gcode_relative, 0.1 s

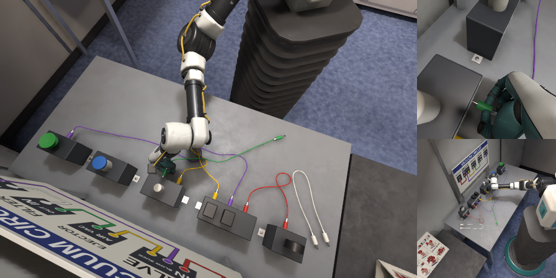R 387 -617 29, 45 8 -89, -55 -76 -34, 1, tips 17 35 105, 19 57 108, 7 45 63, -10 43 57, -22 42 52. Base. Camera 551 -508 718, -34 9 -94, 26 97 0

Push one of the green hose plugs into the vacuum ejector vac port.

G91 G1 X2.8 Y-0.9 Z0.0 A0.0 B0.0 C0.0 S0.0
M100 (ring) -0.9 -0.1 -1.0
M100 (little) 0.7 0.0 -1.2
